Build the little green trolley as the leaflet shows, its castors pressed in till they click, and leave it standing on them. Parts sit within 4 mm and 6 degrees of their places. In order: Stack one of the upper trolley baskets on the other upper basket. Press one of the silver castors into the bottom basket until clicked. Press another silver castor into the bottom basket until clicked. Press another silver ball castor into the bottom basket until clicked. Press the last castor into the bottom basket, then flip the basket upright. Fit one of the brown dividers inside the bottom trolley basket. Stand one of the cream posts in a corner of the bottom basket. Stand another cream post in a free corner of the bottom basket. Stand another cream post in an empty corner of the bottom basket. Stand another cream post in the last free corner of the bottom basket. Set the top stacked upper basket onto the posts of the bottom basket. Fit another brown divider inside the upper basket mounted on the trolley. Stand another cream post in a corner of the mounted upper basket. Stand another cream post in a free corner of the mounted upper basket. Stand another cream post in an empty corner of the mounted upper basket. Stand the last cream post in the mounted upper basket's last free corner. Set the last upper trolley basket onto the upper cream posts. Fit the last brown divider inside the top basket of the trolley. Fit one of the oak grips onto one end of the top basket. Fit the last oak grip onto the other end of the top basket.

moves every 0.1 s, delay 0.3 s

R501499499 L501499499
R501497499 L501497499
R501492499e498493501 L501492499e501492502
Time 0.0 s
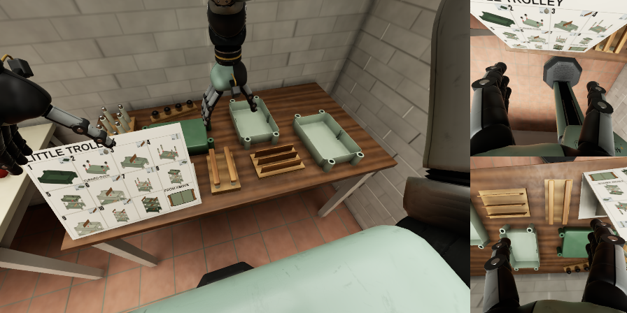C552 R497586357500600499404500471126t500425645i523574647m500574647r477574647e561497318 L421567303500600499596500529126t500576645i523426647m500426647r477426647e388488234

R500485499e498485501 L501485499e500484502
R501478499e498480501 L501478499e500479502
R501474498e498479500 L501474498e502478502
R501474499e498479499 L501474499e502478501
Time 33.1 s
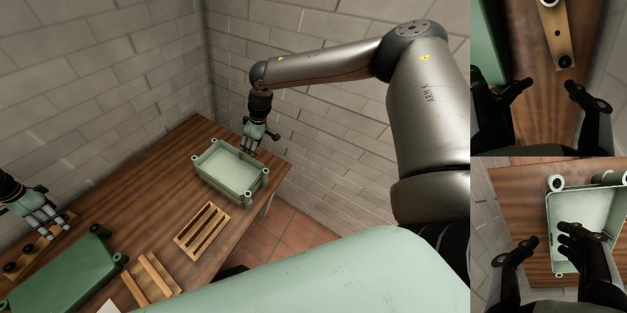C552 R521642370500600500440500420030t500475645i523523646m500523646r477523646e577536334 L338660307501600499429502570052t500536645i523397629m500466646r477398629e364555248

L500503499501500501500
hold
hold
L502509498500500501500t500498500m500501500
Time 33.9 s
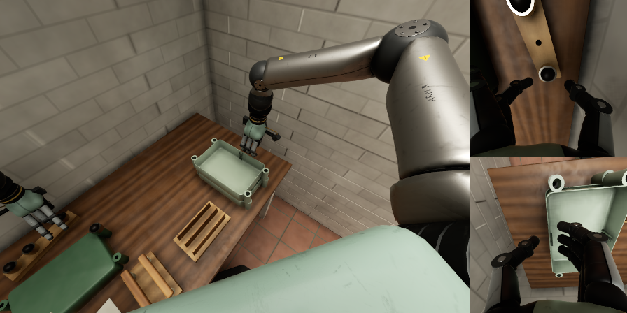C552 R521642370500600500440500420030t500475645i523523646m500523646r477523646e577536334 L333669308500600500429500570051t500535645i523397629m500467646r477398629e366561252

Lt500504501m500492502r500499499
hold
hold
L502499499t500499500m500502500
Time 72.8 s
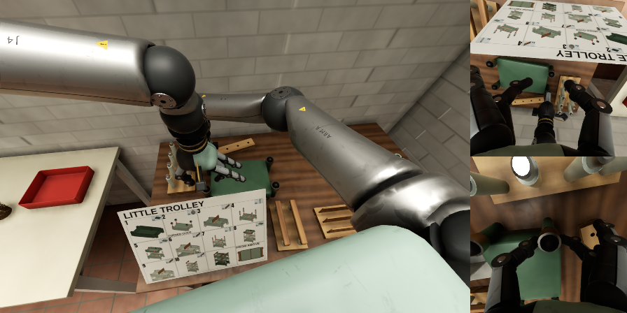C552 R470668368500600503493497600030t500477644i523577645m500524646r477586642e529566331 L481609312502600500401502483052t500536645i523397629m500466646r477399631e413514287

R501510499
R501512499500500500500
R501514499t500541476m500442456
R501514499
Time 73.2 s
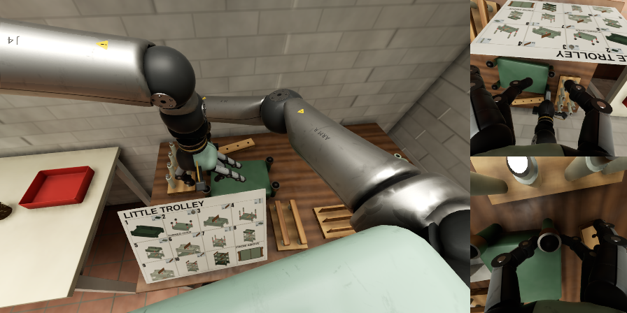C552 R470669369500600504493496600030t500477644i523577645m500524646r477586642e528567332 L480609312502600501401502483052t500536645i523397629m500466646r477399631e413514288

hold
hold
R500508499
R501503499
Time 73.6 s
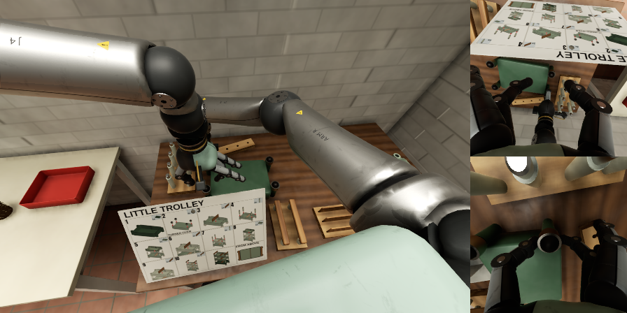C552 R470669370499600504493496600029t500477643i523577645m500524646r477586642e527567332 L480609313502600501401502483052t500536645i523397629m500466646r477399631e412514289

R501499499
R500494499
R500491498
R500488498
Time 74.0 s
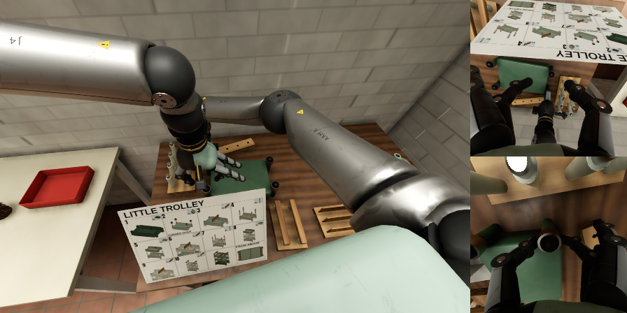C552 R471668368500600503493497600030t500477643i523577645m500524646r477586642e528567331 L480609312502600500401502483052t500536645i523397629m500466646r477399631e413514288

hold
hold
hold
hold
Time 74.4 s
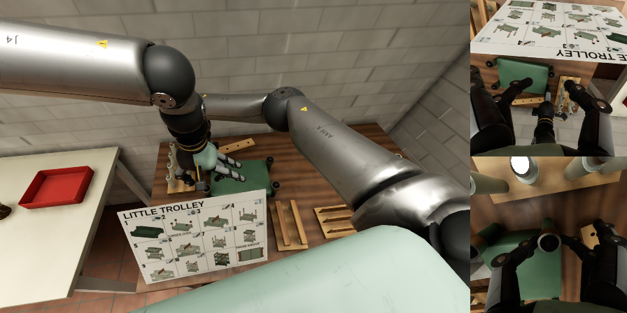C552 R471666368500600504493496600030t500476643i523577645m500524646r477586642e530565332 L481609312502600500401502483052t500536645i523397629m500466646r477399631e413514287

hold
R498485498499499500500e494490500
R496472498498497500500
R493461498498497500500
R493457496498497499500
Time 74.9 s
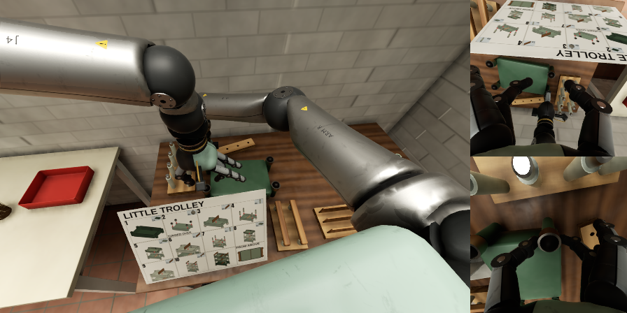C553 R470664368500600503492497600030t500476643i523577645m500524646r477586642e530564331 L481609311502600500401502483052t500536645i523397629m500466646r477399631e413514287

R492454495499496499500e491471498
R493452495499496499500e491465497 Le500502501
R493452495499497499500e490463495
R493454494500497499500e486463492
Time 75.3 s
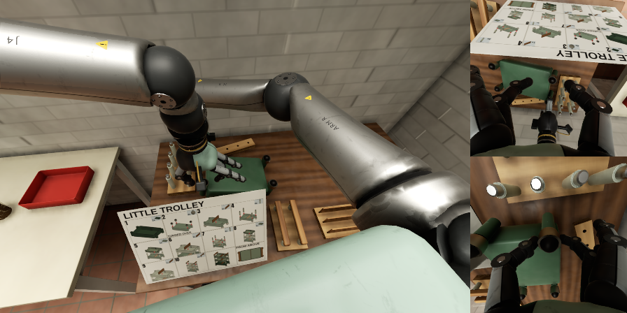C553 R467650367499600501488499599030t500476644i523577645m500524646r477586642e529553332 L481609311502600500401502483052t500536645i523397629m500466646r477399631e413514287

R492455494500497499500e486465490
R492455494499496499500e485467488
R495457494499496499500e487469488
R501459495500496499500e493472490
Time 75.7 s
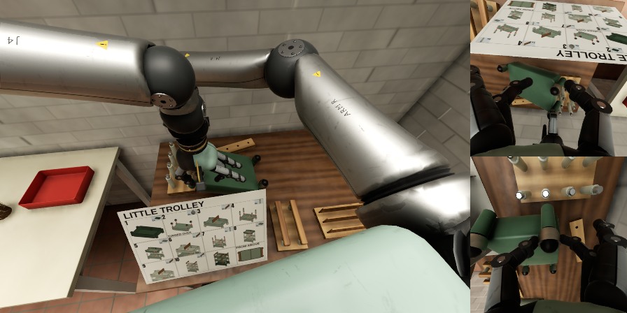C553 R463628365499600501482499598030t500476644i523577645m500524646r477586642e527537330 L481609311502600500401502483052t500536645i523397629m500466646r477399631e413514287

R512465498e503474493
R523472502499499499500e512477496
R532483505e520486501
R536492507e524494505
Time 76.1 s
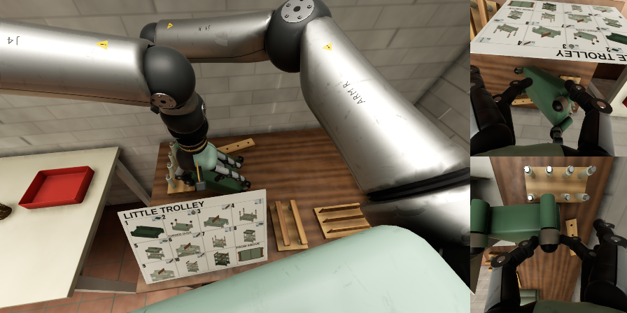C552 R463611365499600502476498597030t500476644i523577645m500524646r477586642e528523327 L481609311502600500401502483052t500536645i523397629m500466646r477399631e413514287

R538497508e525498506
R538499508e525499505
R537500507e524500504
R537500506499500499500e526500503
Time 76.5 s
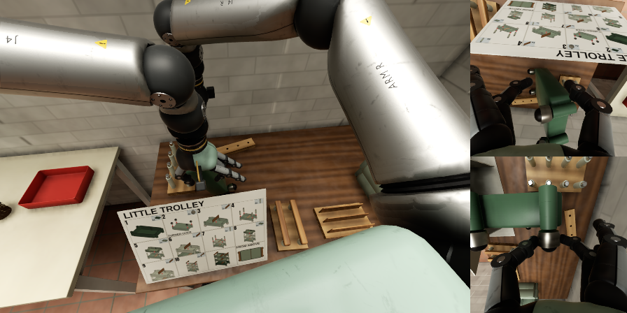C553 R478607368499600501476499597030t500476644i523577645m500524646r477586642e541519329 L481609312502600500401502483052t500536645i523397629m500466646r477399631e413514287

R537500507e526501502
R537499507e527500500
R538500507499500500500e528500499
R537501507499499501500e528501498
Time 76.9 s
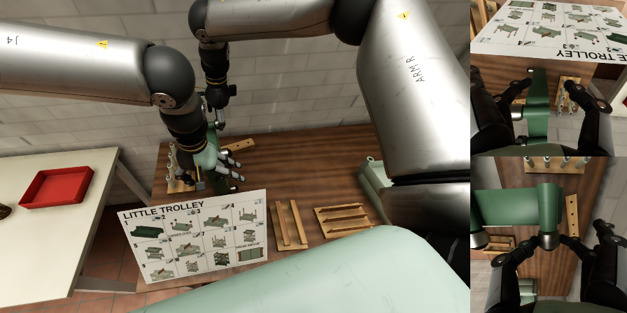C553 R494609372499600500476499597030t500476644i523577645m500523646r477586642e554518330 L481609311502600500401502483052t500536645i523397629m500466646r477399631e413514287

R535502507499499501500e528503497
R530502506499500501500e523503497
R518500503e511503499
R505498500500499500500e503500499
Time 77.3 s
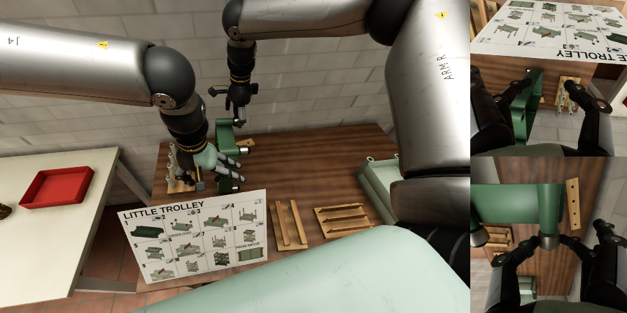C552 R508609375497600499476500597029t500476644i523577645m500523646r477586642e568519330 L480609311502600500401502483052t500536645i523397629m500466646r477399631e412514287

R499497498
hold
hold
hold
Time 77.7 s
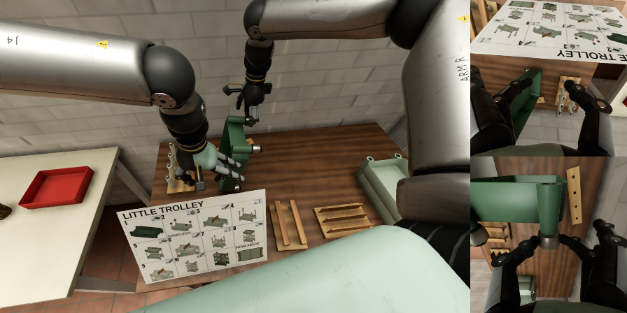C553 R514610377494600499476500597029t500476644i523577645m500523646r477586642e572519329 L480609312502600500401502483052t500536645i523397629m500466646r477399631e412514287

R514502502500500500500
R529507506500500502500
R539511508499499503500
R543515508499499504500e529512495
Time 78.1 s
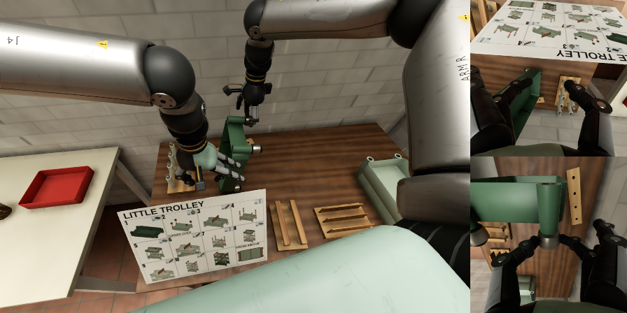C552 R516611378494600498477500597029t500476644i523577645m500523646r477586642e574520329 L481609312502600500401502483052t500536645i523397629m500466646r477399631e413514287

R541519508500499504500e527513495
R539521508500499503500e524519497
R537524508499500503500e522525498
R535527507499500504500e517522498
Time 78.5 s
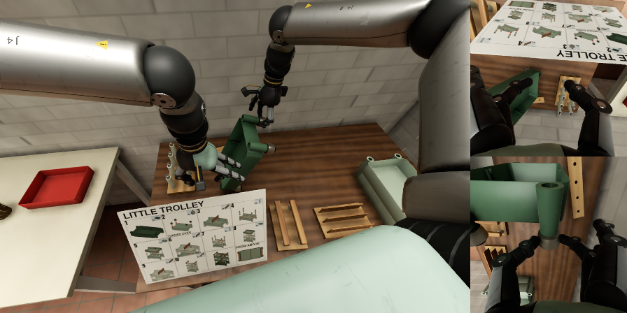C553 R533618382488599497476500597029t500477644i523577645m500524646r477586642e587525327 L480609312502600500401502483052t500536645i523397629m500466646r477399631e412514287

R533529507499499504500e515523498
R530532506500499503500e511527500
R528535506500500503500e507527501
R524537505499500502500e502522503
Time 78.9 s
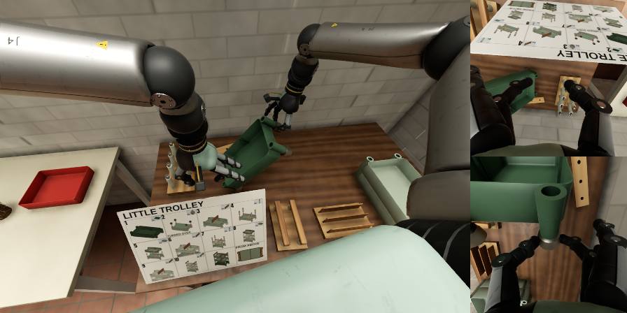C552 R548628385482598495476500597029t500477644i523577645m500524646r477586642e596535326 L480609312502600500401502483052t500536645i523397629m500466646r477399631e412514287

R517540504500500501500e496523505
R510543503e491524507
R504544501500501500500e487526507
R500544500e485527508
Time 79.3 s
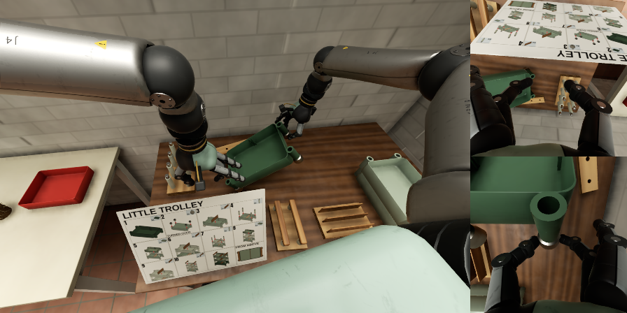C552 R561644389477597494475500597029t500477644i523577645m500524646r477586642e598545326 L480609312502600500401502483052t500536645i523397629m500466646r477399631e411514287

R498543499e484527507
R497539499e483527506
R497535499e482524505
R496530499e482522505
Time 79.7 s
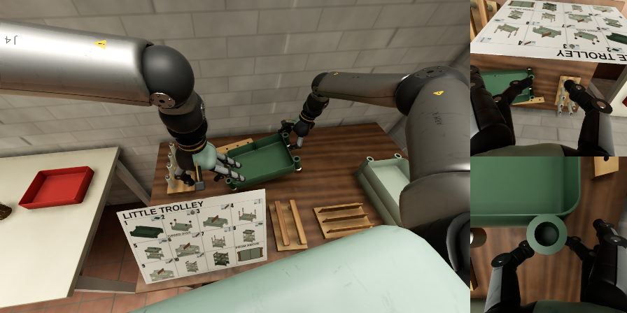C553 R564666389477597494475500597029t500477644i523577645m500523646r477586642e594556328 L480609311502600500401502483052t500536645i523397629m500466646r477399631e412514287

R496524499e484520502
R496518499e485517503
R496508499e489510501
Re492505502
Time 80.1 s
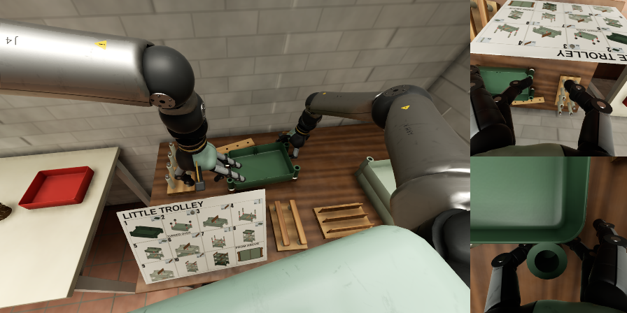C553 R565680389477597494476500597028t500477644i523577645m500523646r477586642e589566329 L480609311502600500401502483052t500536645i523397629m500466646r477399631e412514287

hold
hold
R497502498500500500500t500532484m500452471
R497501498t500512496m500481494
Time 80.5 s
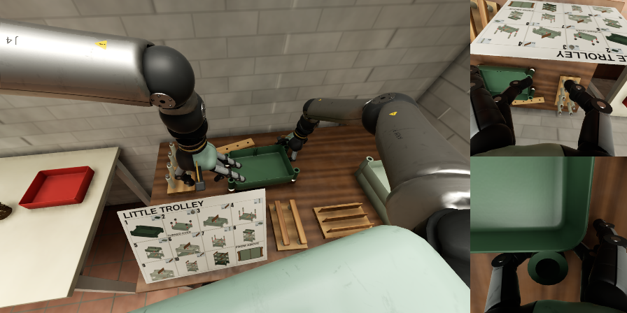C552 R564683390477597495476500597028t500478643i523577645m500523646r477586642e587568330 L480609312502600500401502483052t500536645i523397629m500466646r477399631e412514288

Rt500499500m500499500
Rm500500501
Rm500499500
Rt500500499m500500499
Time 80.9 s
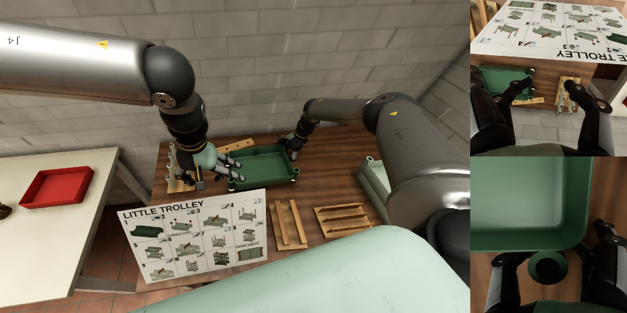C552 R564682390476597495476499597029t500477643i523577645m500524646r477586642e588567330 L480609312502600500401502483052t500536645i523397629m500466646r477399631e412514288

R497498499t500498500i500502499m500502499r500501499
R498497499t500493501i500510495m500506500r500506496
R501492499t500488501i500514493m500509500r500510493
R505486500i500517490m500507500r500510493
